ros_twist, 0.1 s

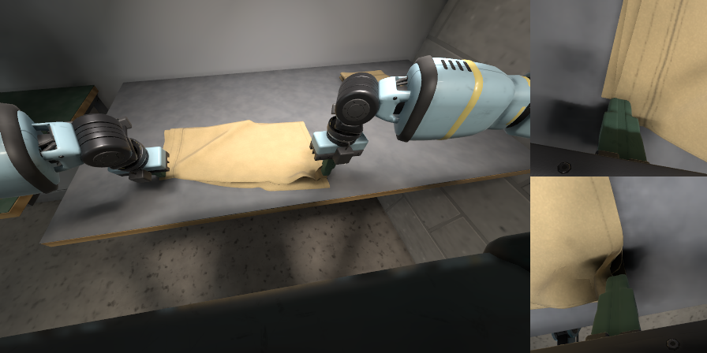R 488 -221 838, -1 1 -100, 0 -100 -1, 0. L 563 231 818, 37 0 -93, -1 -100 0, 0. Base. Head -9 54. Camera 204 -11 1243, 58 -9 -81, -15 -99 0

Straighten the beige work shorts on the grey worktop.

right_twist: {linear: {x: 0.002, y: -0.001, z: -0.015}, angular: {x: 0.00, y: 0.00, z: 0.00}}
right_gripper: {position: 0.000}
left_twist: {linear: {x: 0.000, y: 0.000, z: 0.000}, angular: {x: 0.00, y: 0.00, z: 0.00}}
left_gripper: {position: 0.000}
cmd_vel: {linear: {x: 0.000, y: 0.000}, angular: {z: 0.00}}
head: {pan: 0.00, tilt: 0.00}
